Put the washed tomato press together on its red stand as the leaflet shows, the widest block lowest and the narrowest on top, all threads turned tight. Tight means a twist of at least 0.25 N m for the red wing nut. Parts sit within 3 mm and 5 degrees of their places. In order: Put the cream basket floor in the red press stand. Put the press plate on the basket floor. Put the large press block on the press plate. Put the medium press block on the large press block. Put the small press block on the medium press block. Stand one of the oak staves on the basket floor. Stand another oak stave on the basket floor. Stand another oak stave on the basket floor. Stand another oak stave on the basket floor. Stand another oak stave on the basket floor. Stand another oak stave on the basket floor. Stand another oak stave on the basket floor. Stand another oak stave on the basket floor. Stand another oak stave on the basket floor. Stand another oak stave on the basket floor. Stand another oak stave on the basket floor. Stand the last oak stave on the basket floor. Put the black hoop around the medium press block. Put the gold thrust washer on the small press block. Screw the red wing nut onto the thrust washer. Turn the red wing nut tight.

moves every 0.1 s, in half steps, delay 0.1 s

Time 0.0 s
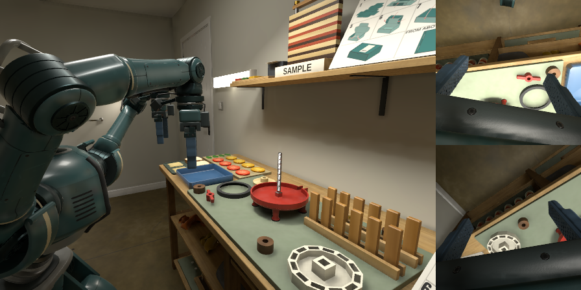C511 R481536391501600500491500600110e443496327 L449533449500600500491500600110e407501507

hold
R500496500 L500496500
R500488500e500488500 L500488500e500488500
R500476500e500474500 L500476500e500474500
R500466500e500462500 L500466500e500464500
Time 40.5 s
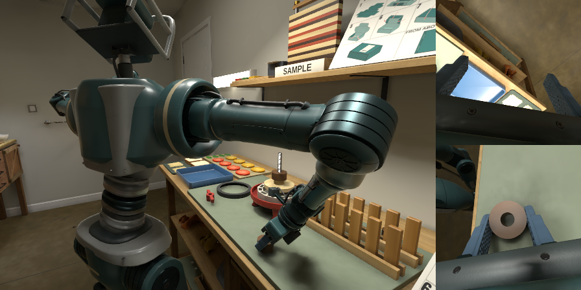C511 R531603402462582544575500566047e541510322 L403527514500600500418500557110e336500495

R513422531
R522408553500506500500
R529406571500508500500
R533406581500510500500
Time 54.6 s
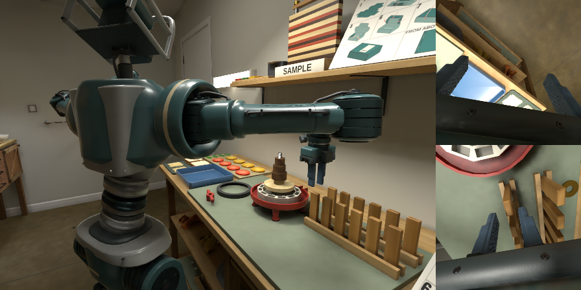C511 R579570430500600501590499544030e562508356 L403527514500600500418500557110e336501495

hold
hold
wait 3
R498514502
R498530502500500498500
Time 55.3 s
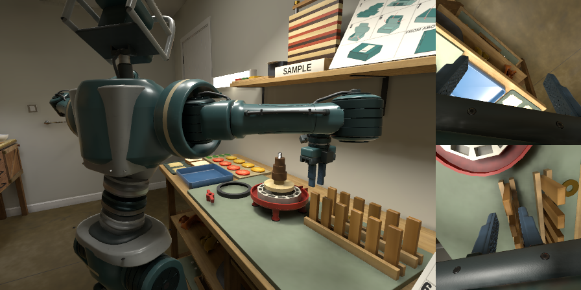C511 R579570430500600501590499544030e562508356 L403527514500600500418500557110e336501495

R498546500
R500552498
R500544498
R500528500500500500470
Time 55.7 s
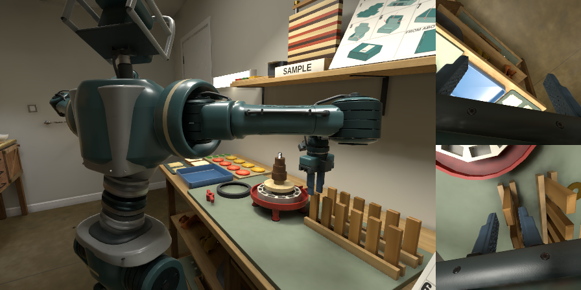C511 R578577431501600501590499544030e563510357 L403527514500600500418500557110e336501495

R500514500
hold
hold
hold
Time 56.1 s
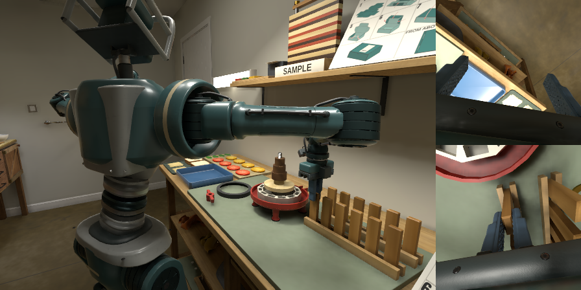C511 R578583430501600501590499544012e563511358 L403527514500600500418500557110e336501495

hold
R500498500
R500486502
R500470502
R502448504
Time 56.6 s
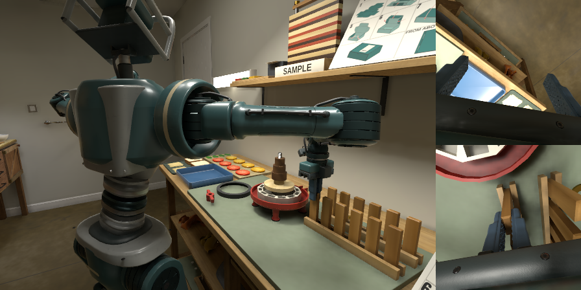C511 R578582431501600501590499544011e563511358 L403527514500600500418500557110e336501495

R502430510500496500500
R507420536500482500500
R511420567500464500500
R510426593500442500500e514470589
